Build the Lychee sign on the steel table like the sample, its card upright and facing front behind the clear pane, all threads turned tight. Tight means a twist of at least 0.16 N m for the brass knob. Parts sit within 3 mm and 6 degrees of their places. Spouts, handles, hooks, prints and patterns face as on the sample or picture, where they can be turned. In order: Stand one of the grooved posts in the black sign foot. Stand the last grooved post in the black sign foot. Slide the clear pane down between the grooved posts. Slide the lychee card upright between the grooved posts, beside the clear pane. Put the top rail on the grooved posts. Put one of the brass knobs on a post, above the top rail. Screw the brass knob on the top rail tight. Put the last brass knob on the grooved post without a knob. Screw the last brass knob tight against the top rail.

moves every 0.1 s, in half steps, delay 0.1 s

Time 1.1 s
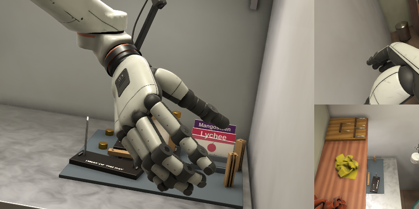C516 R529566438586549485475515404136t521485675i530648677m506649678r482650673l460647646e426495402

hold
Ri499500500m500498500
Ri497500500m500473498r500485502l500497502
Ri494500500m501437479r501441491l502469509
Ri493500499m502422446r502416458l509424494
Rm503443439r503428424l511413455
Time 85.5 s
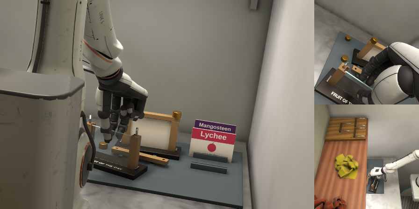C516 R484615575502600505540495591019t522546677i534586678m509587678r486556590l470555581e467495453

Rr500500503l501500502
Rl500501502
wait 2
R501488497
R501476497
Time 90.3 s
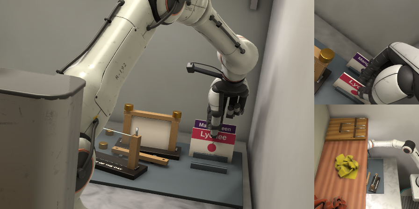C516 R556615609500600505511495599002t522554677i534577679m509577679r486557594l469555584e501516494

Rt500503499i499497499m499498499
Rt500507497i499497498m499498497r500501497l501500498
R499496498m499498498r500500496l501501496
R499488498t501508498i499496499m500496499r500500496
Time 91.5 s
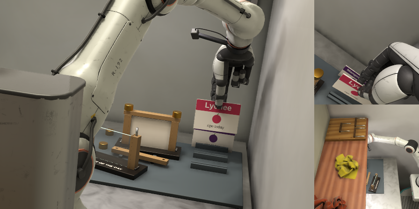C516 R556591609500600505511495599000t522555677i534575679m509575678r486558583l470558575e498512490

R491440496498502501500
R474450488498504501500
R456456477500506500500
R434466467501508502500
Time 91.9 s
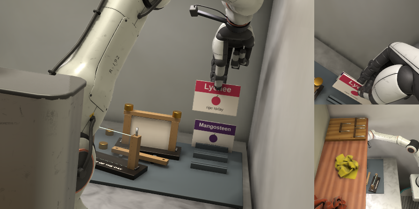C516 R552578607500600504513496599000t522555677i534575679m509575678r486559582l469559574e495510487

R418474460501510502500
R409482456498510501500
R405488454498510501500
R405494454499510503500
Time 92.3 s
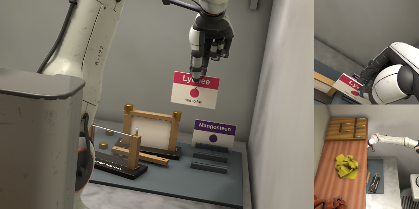C516 R534573599500600505521495598000t522555677i534575679m509575678r486559582l469559574e483501475

R408498455499510503500
R408500455498510504500
R405502454498510504500
R405504454499510503500
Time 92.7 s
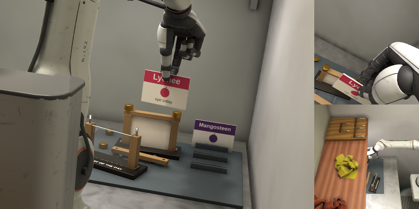C516 R513573589498600506529495595000t522555677i534575679m509575678r486559582l469559574e472496459

R409506456499510503500
R412512457498508504500
R418516460498508504500
R436520471499506503500
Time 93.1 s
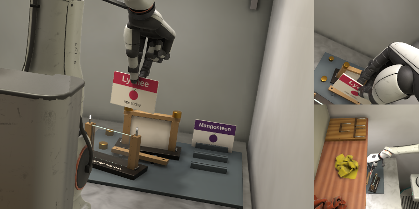C516 R494576580498600506537495593000t522555677i534575679m509575678r486559582l469559574e466495445

R458524481499504503500
R479524489
R492520495498502501500
hold
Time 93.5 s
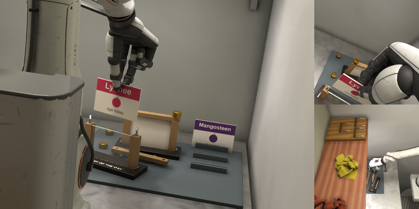C516 R486580576497600507540495592000t522555677i534575679m509575678r486559582l469559574e466495439

R500504500
hold
hold
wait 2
R503500498
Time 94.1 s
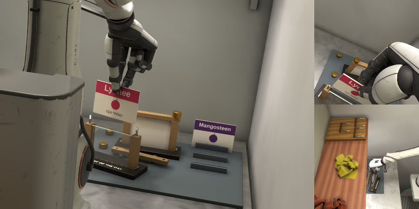C516 R485582576497600506540496592000t522555677i534575679m509575678r486559582l469559574e466495440

hold
hold
R502498499
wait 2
R502504499
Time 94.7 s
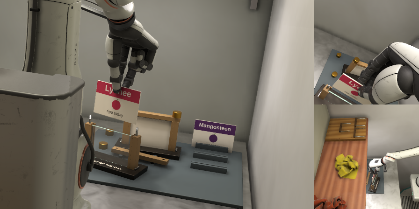C516 R486582576497600506540496592000t522555677i534575679m509575678r486559582l469559574e466495440

R502512499501502502500
R502520499
R500524500503504501500
R500520500
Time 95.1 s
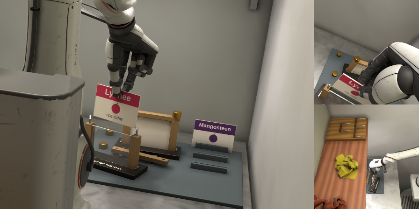C516 R486585576496600507541495591000t522555677i534575679m509575678r486559582l469559574e466495441

R502514499
R502506499
hold
hold
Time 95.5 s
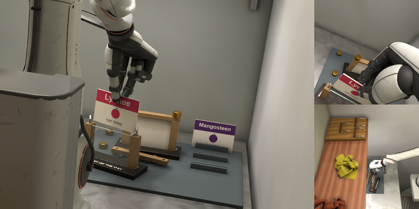C516 R486588576496600507542495590000t522555677i534575679m509575678r486559582l469559574e466495442

hold
R501498497501500502500
hold
R502502499m500498499r500501499
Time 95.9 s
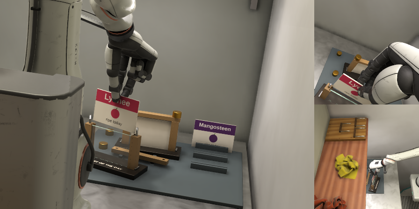C516 R486588576496600508542495590000t522555677i534575679m509575678r486559582l469559574e466495441

R500508500
R501508497
R501506497
R502504499
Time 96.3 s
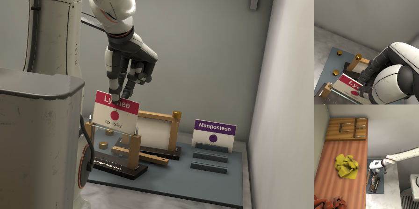C516 R486589576496600508542495591000t522555677i534575679m509576679r486560581l469559574e466495442

R502502499499500498500
R500502500498500497500
R496504500497500495500
R494508501499500494500
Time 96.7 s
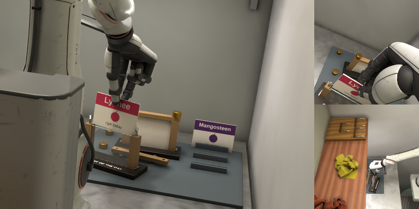C516 R486590576498600507542495591000t522555677i534575679m509576679r486560581l469559574e466495442

R494510501500500496500
R496508500
R497508499497500499500
hold
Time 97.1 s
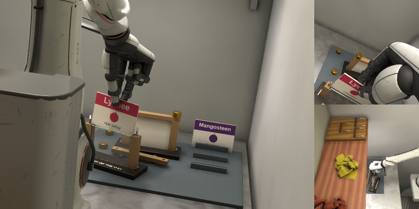C516 R486591577500600506542494590000t521555677i534575678m509576679r486560581l469559574e466495443

R497506499
hold
R497498499
R497490499
R499486498
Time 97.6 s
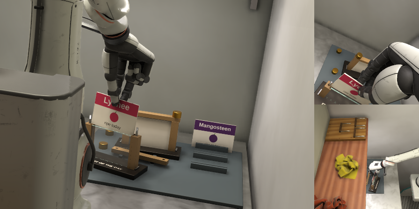C516 R485590577501600505542495591000t521555677i534575678m509576679r486560581l469559574e466495443

R501482497
R502486499
hold
hold
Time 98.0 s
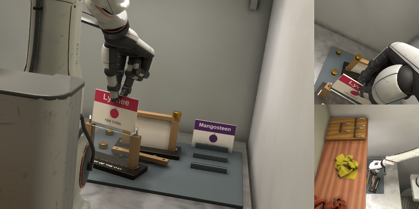C516 R485587576501600505542495591000t521555677i534575679m509576679r486560581l469559574e466495442

hold
R501498497503502501500
R502498496504504502500
R503498493507504503500
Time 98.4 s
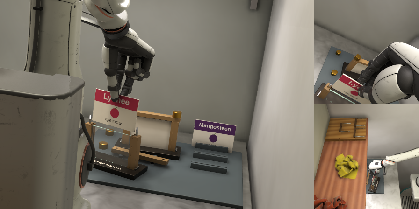C516 R485587576500600506543494590000t521555677i534575679m509576679r486560581l469559574e466495442

R506500494507504503500
R504500495
hold
hold
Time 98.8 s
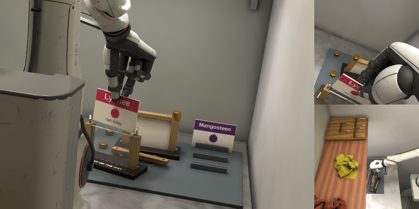C516 R486587576499600509545492589000t521555677i534575679m509576679r486560581l469559574e466495440

R500500500499500498500
R500502500
R500504500
R500506500
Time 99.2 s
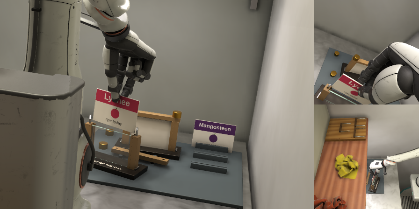C516 R486588576499600509545492589000t521555677i534575679m509576679r486560581l469559574e466495440

R502508499
R502506499
R503504498500502500500
R503502498499502498500
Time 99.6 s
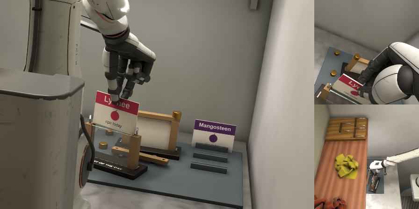C516 R486589576499600509545492589000t521555677i534575679m509576679r486560581l469559574e466495441

R499504498498500497500
R496504500497500495500
R494508501497500495500
R493508504497500495500t502508497m499496498
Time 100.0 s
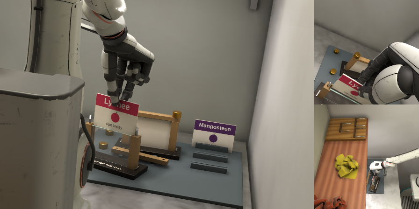C516 R485590576502600507546493589000t521555677i534575679m509576679r486560581l469559574e466495442

hold
hold
R501500497
hold
hold
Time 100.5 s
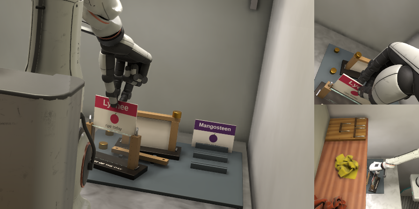C516 R485592577504600506545493589000t522555676i534575679m509576678r486560581l469559574e466495444

hold
R501508497
R501518497
R502534499501498502500
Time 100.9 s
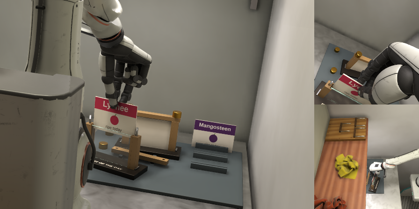C516 R485593576504600506545493589000t522555676i534575679m509576678r486560581l469559574e466495444

R502544499
R501548497
R501546497501500502500
R502534499
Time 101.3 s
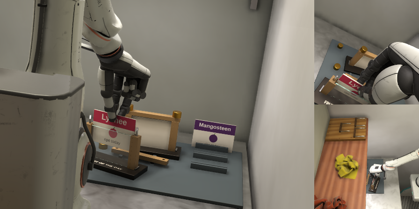C516 R485603576503600506544493589000t522555676i534575679m509576678r486560581l469559574e467495448

R502522499
R501514497
R501510497t501506499m500498499
R502504499t500502500i500499500m500499500
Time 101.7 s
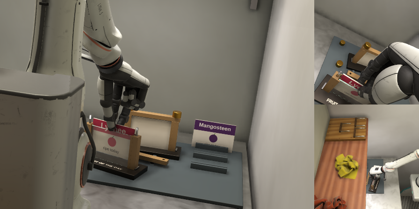C516 R485608576503600506544493589000t522555676i534575679m509576678r486560581l469559574e467495451

Rt500499500i500501500m500501500
Ri500501500m500501500
Rt500498500i500502500m500502500
Rt500497500i500503500m500503500
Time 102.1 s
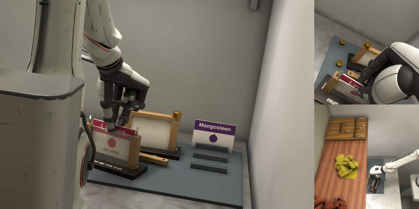C516 R485608576503600506545493589002t521554677i534576679m509577679r486560581l469559574e467495451

Rt500494500i500507500m500507500r500499502l500499502
Rt500489500i500511500m500509500l501498505
Ri499508500r501496505l500499505
Rt500497500m500503499r500498508l501498507
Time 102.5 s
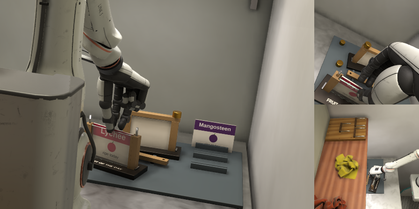C516 R485608576503600506545493589018t521546677i534585679m509585679r486559584l469557577e467495451

Rt500502500i500500499
Rr499501505l501498504
Rt500502500r500500503l500500502
Rr500500503l501500502
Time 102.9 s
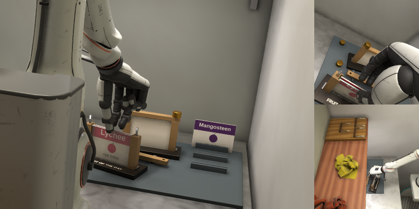C516 R485608576503600506545493589019t521546677i534586678m509586678r486557592l469556583e467495451

hold
hold
R502490499500498500500t500495500i500505500m500505500
R503480501
R512476509500496500500
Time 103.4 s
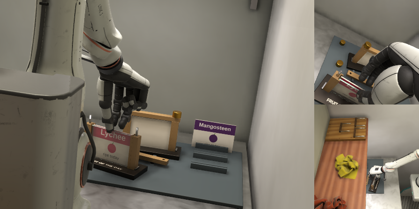C516 R485608576503600506544493590021t521545677i534587678m509587678r486557594l470556585e467495451

R525480518500494500500
R543494530500492500500
R557506541500490500500
R564522546500488500500
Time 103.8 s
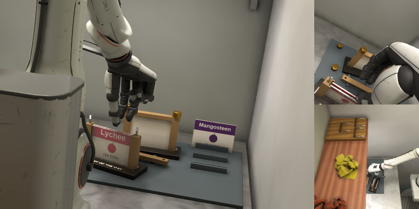C516 R490604581503600506540493591029t521541677i534591678m509591678r486557594l470556585e468495453

R564532546500488500500
R549540531502490499500
R529542518503492498500
R513550506
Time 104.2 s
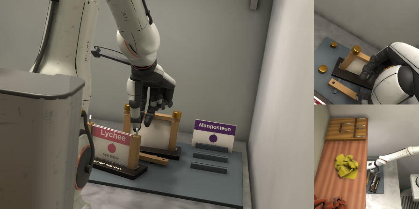C516 R503611590501600505531495595029t521541677i534591678m509591678r486557594l470556585e472497467

R504554500
R501546497
R501526497
R500512496500500500500
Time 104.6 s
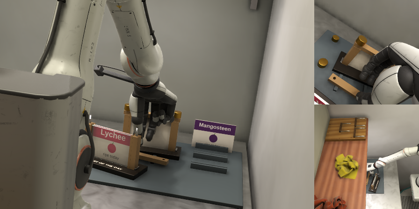C516 R504622591502600506530494595029t521541677i534591678m509591678r486557594l470556585e475499474

hold
hold
hold
R500508500
R500518500
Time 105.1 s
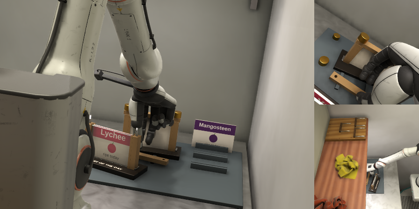C516 R504623591502600506530494595029t521541677i534591678m509591678r486557594l470556585e475500474

R502532499498498501500
R501538497t500504500i500498500m500498500
R502532499t500506500i500496500m500496500
R499520498t500506500m500496500
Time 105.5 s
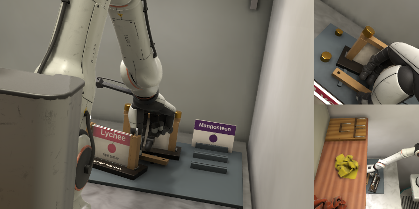C516 R504630591501600505529495596028t521542677i534591678m509591678r486557594l470556585e476501479

Rt500505500i500496500m500495500
R501500497t500505500i500496500m500495500
Rt500499500i500501500m500495500
Rt500503499i499500500m500500499
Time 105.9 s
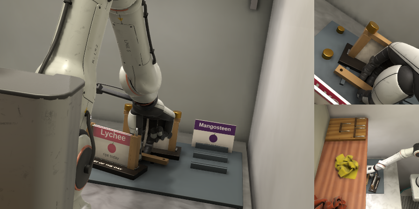C516 R504632591501600505529494596018t521547677i534587678m509586678r486557594l470556585e477502480

Rt501507497i499498499m500499498r500500497l500500498
Rt501512497i499495499m500498498r500500496l500500496
R499496498m500496498r500500496l501500496
R499486498t500509498r500500496l501501496
